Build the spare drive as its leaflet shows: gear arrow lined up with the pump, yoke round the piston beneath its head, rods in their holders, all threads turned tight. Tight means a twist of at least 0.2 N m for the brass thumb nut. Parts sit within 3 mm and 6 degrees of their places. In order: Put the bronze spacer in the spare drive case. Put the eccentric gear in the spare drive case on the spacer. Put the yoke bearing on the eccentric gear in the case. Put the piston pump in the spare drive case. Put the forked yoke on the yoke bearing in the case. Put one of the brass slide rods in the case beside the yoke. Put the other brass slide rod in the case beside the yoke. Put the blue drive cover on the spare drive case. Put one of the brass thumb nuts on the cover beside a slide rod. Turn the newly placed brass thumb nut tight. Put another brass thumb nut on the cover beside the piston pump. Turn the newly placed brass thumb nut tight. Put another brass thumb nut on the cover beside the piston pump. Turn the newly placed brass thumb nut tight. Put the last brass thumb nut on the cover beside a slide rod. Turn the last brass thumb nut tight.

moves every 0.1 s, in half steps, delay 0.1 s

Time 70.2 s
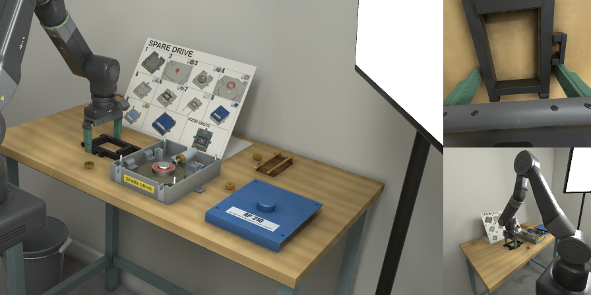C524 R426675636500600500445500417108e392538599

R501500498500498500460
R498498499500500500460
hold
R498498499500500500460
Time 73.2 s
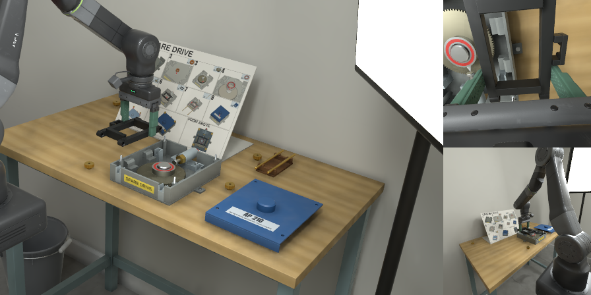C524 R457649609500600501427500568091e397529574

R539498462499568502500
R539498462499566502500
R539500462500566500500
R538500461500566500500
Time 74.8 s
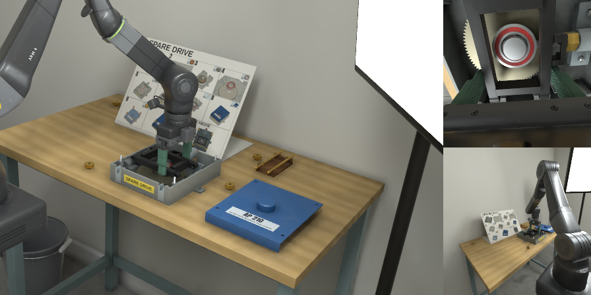C524 R482664587500600500555500583091e419538572

R497498500
hold
hold
R496498502
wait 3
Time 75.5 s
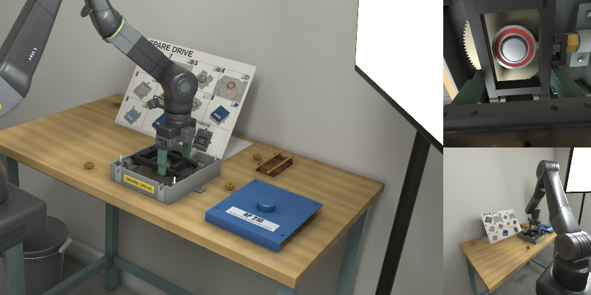C524 R482664587500600500555500583091e419538572

R497498497
R497502497501498498500
R496506499
R496508499
R497508500
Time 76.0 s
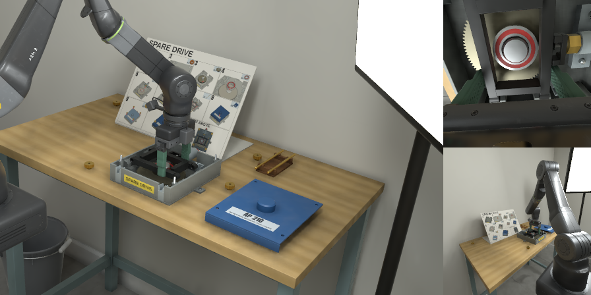C524 R481665587500600501554499584091e420538573

R497508500
R497506500
R498506499
R498508499
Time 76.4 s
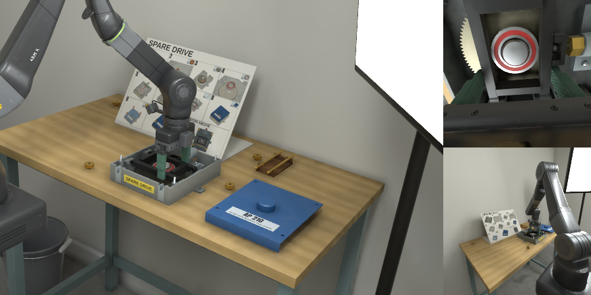C524 R481667587500600501554499584091e421539573

R497508500
R497504500
hold
hold
R497502500502502501510
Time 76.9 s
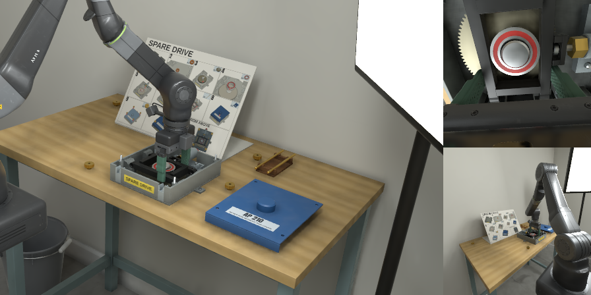C524 R481669587500600500554500584091e422540574

hold
hold
hold
hold
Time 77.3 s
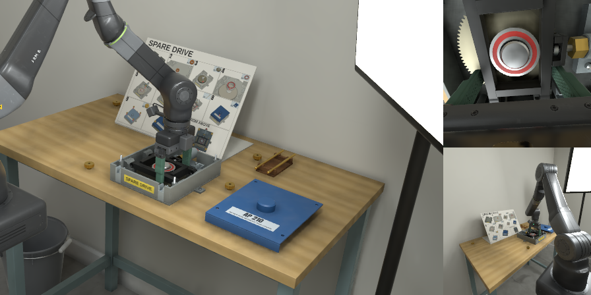C524 R481669587499600501555500583101e422540574

hold
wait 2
R498476499
R504456498503504500500
R529446496506522505500
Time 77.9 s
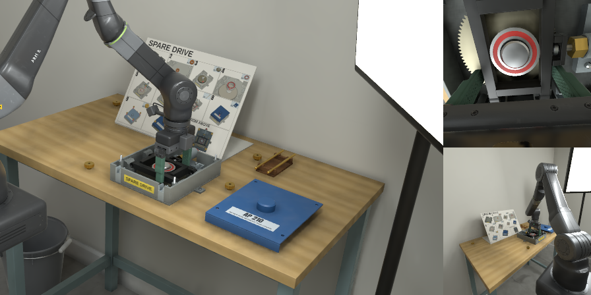C524 R482666587499600501555499583101e420538572

R561448496511542515460
R588464498520558522460
R604484501529570527460
R610494508534576525500
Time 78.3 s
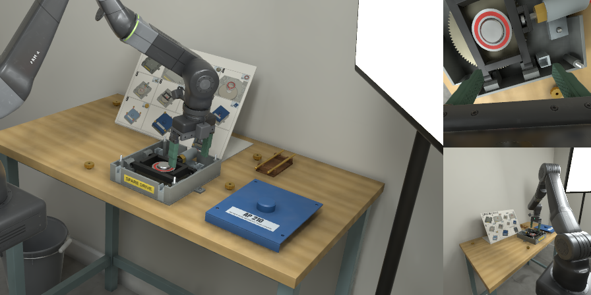C524 R497657586490598515581500559100e432545567

R611496520535580521460
R609494538537582515460
R602494556536584509463
R591496576535582505500
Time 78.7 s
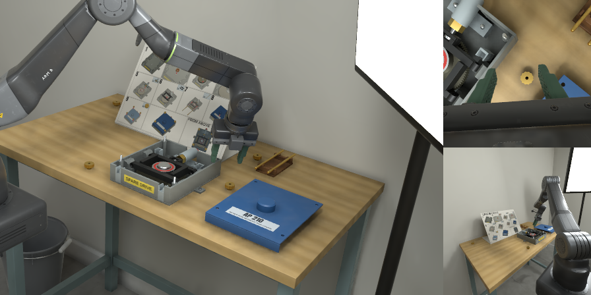C524 R522656593494589546600506502051e446556562

R579502587531578500500
R564520582524566496500
R547538565518552494500
R526546537511530496500
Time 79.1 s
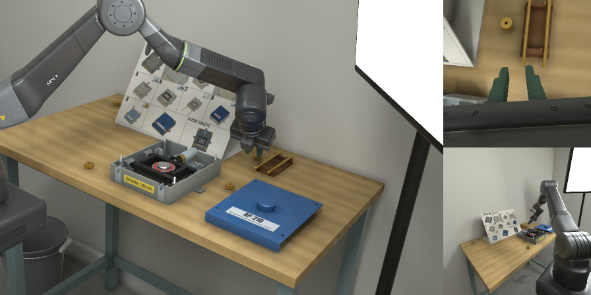C524 R538659610521578559587512453024e449561568

R505540512
R497524500500502497500
hold
hold
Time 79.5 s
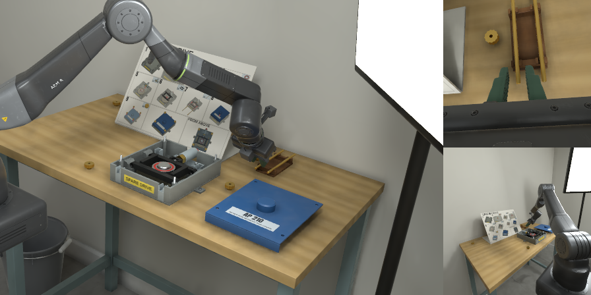C524 R540667613528576559583512445024e450563569

hold
R496508502
R495516503
R495520503
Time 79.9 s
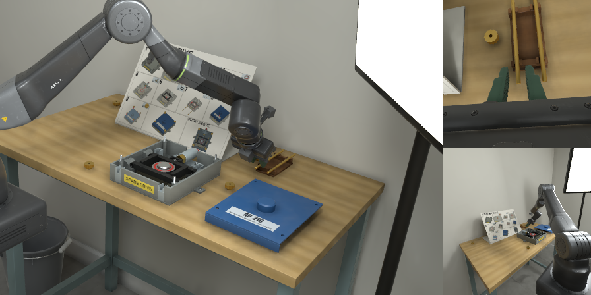C524 R540668613528576559583512445024e451564570

R497516500
R498508499
hold
hold
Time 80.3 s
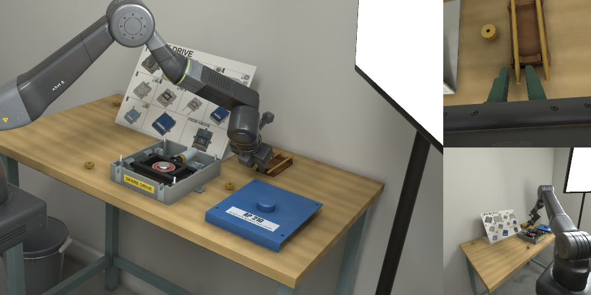C524 R540671613528576559583512445024e452566570

R497498500500500500476
R497498500
hold
hold
hold
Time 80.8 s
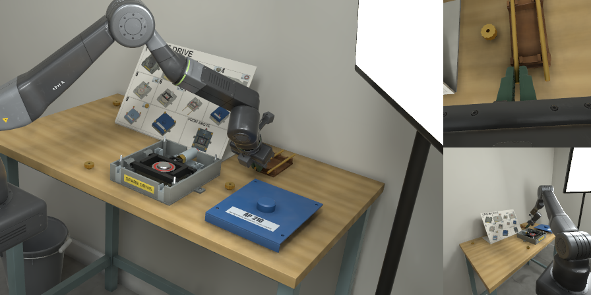C524 R540671613528576559583512445006e452566570

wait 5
R498496499
hold
hold
hold
R496474499
R494450495
R481434476
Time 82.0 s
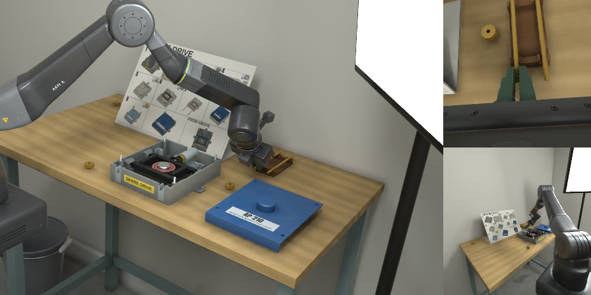C524 R540667613528576559583512445006e450563569

R467430452
R449446426
R437470411
R433486402
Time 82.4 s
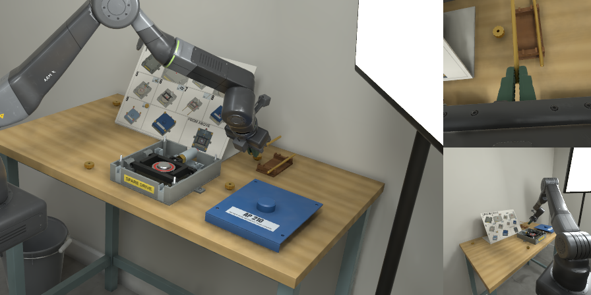C524 R532656601528576559583512445006e441550560

R430494403
R425498406
R419500409
R414500413
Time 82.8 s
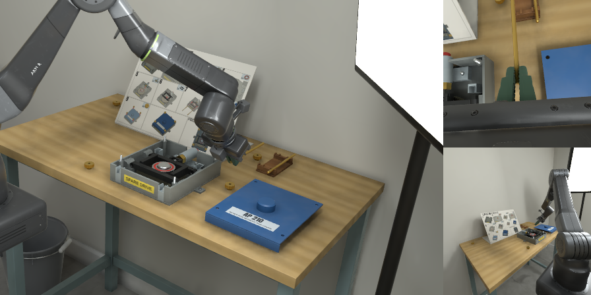C524 R516654580528576559583512445006e432542549

R410500417
R407498425
R404500428
R401500431
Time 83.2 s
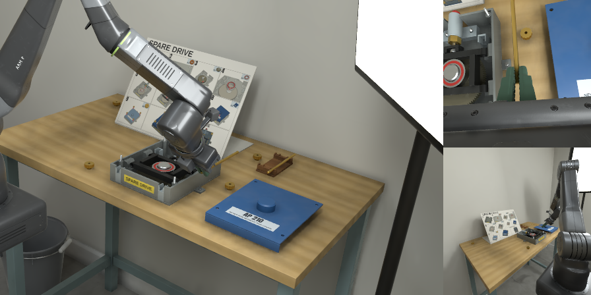C524 R497654562528576559583512445006e422535540

R399500434
R398500435
R398502438
R407512443
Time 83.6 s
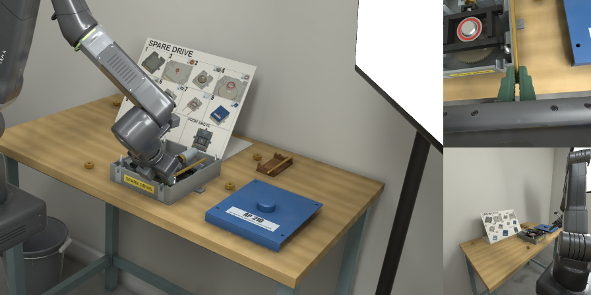C524 R475654547528576559583512445006e411530533

R420524452
R449534471
R476538488
R494526498
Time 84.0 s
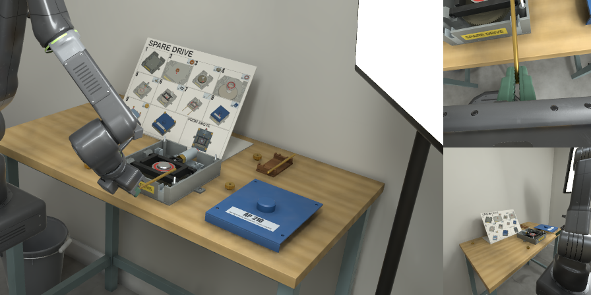C524 R461660538528576559583512445006e411531527

R499510502
hold
hold
hold
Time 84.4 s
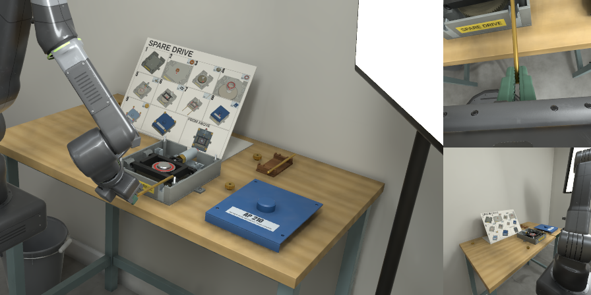C524 R461662538528576559583512445006e413532527

hold
hold
R500500503
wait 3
R499510502
R497522500
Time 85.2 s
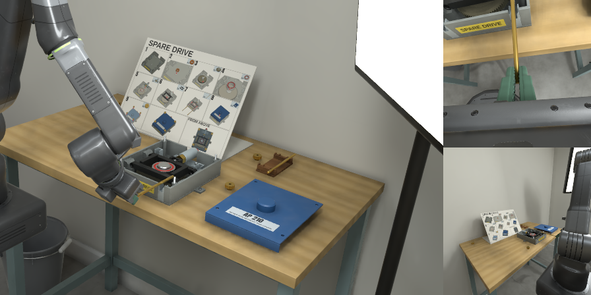C524 R461663538528576559583512445006e414533526

R499524502
R499518504
R502510507
R504504511
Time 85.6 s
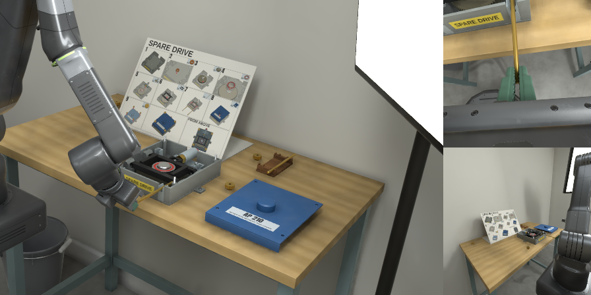C524 R461667539528576559583512445006e418535525

R505500512
R507500514
R510498516500500500500
R512498523
